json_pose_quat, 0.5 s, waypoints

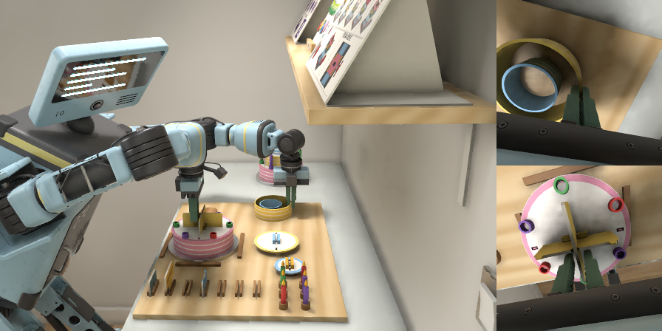R 404 22 112, 0 0 -100, 0 -100 0, 16. L 680 246 51, 0 0 -100, 100 0 0, 3. Base. Camera 628 -1207 676, -5 95 -32, 100 5 -2
{"right": {"position": [0.404, 0.022, 0.112], "rotation": [0.001, -1.000, -0.002, -0.002], "gripper": 0.016}, "left": {"position": [0.680, 0.246, 0.051], "rotation": [0.000, 0.706, 0.708, 0.002], "gripper": 0.003}, "base": [0.000, 0.000, 0.000]}

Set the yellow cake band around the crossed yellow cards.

{"right": {"position": [0.409, -0.002, 0.157], "rotation": [0.001, -0.997, -0.079, -0.002], "gripper": 0.022}, "left": {"position": [0.657, 0.227, 0.108], "rotation": [0.001, 0.676, 0.737, 0.003], "gripper": 0.004}, "base": [0.000, 0.000, -0.001]}
